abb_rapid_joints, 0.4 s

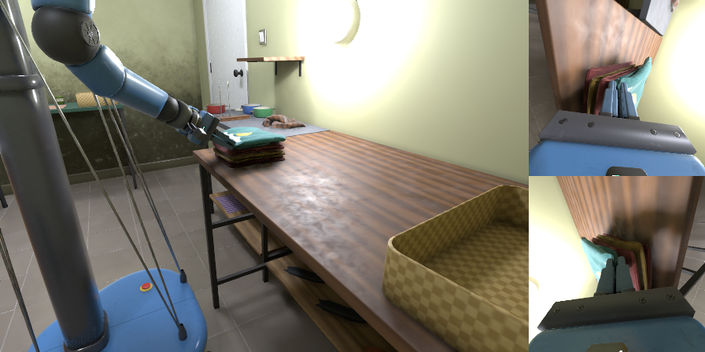R joints -49 -20 86 -64 -44 -1, 388 -74 83, 82 0 -57, -57 1 -82, 7. L joints -50 -19 85 -64 -44 -1, 388 68 82, 82 -1 -57, 57 -1 82, 7. Torso joints 842. Base. Camera 43 -942 324, 44 82 -35, 88 -48 -2
T_ROB_R: MoveAbsJ [-48.8,-19.6,85.9,-63.6,-43.7,-0.9], vmax, fine, tool0;
T_ROB_R: g_MoveTo 7.4;
T_ROB_L: MoveAbsJ [-49.5,-19.2,85.4,-63.9,-43.8,-0.9], vmax, fine, tool0;
T_ROB_L: g_MoveTo 7.0;
Set_torso [842.4];
Set_base [0.0,0.0,0.0];

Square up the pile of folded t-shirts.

T_ROB_R: MoveAbsJ [-50.1,-20.2,85.2,-65.6,-44.2,2.2], vmax, fine, tool0;
T_ROB_R: g_MoveTo 7.1;
T_ROB_L: MoveAbsJ [-52.4,-18.9,84.0,-65.9,-46.0,3.0], vmax, fine, tool0;
T_ROB_L: g_MoveTo 4.1;
Set_base [-0.1,0.2,0.0];
